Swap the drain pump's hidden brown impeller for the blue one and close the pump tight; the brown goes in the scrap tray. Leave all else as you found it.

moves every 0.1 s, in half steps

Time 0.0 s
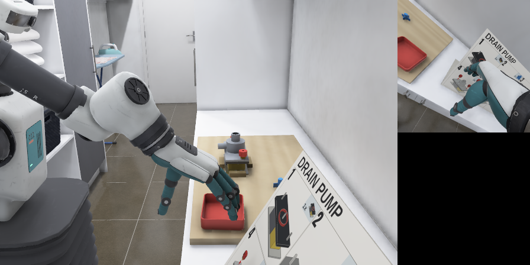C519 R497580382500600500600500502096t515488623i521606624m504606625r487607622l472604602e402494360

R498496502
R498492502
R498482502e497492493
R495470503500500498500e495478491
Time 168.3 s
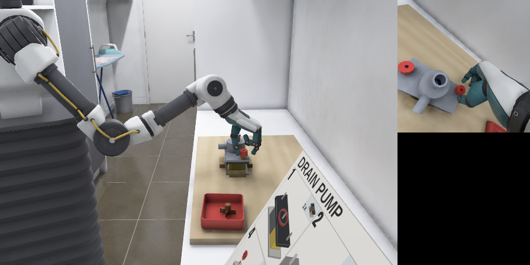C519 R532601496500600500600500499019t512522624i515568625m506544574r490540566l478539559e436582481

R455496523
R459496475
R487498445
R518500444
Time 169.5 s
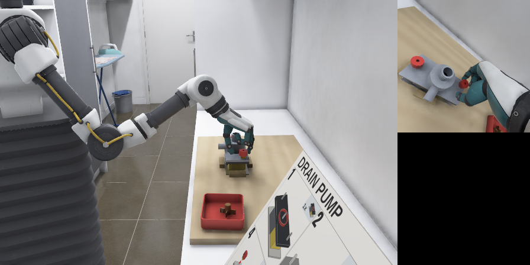C519 R528601494500600500600500499018t516526624i516574626m506544574r490540566l478539559e431585480

R519500475i499492499
Ri499494499
Ri499498500
Ri500501500
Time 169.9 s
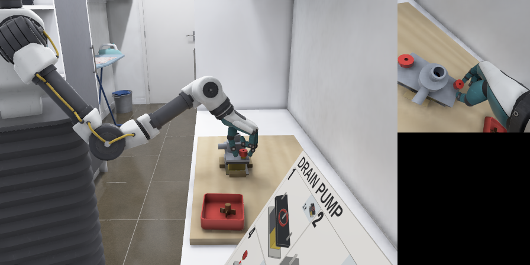C519 R530601491500600500600500499015t516525624i515567625m506544574r490540566l478539559e433584478

Ri500501500
R498496501
R501496502
R513496508
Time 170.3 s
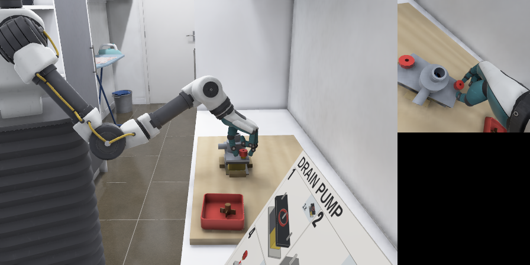C519 R530601492500600500600500499015t516525624i515568625m506544574r490540566l478539559e433584478

R521496521
R505496536
R478496544
R461496516t503505499
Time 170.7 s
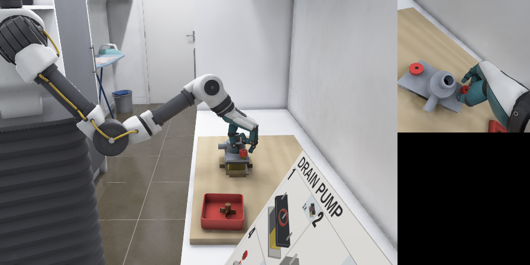C519 R530601498500600500600500499016t515525625i515568625m506544574r490540566l478539559e434583484

R459496475
R486496448t500501500
R516498445t499499500
R537498478i499491499
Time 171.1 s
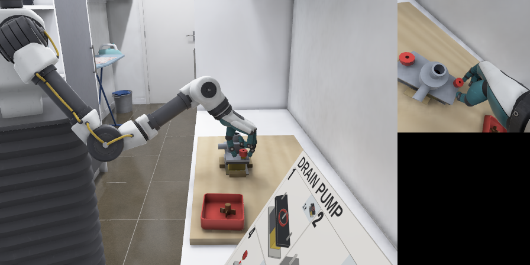C519 R530601490500600500600500499016t515525624i515570625m506544574r490540566l478539559e432584476

R537496526
R509496556i500499500
R474496556
R455496523t507505500
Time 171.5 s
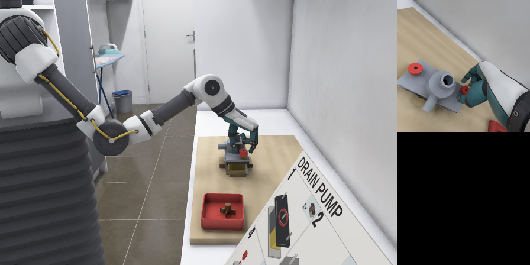C519 R530601498500600500600500499017t514524624i515568625m506544574r490540566l478539559e434583484

R457496476t503503500
R487498445
R518500444
R537500478t499500500i499491499
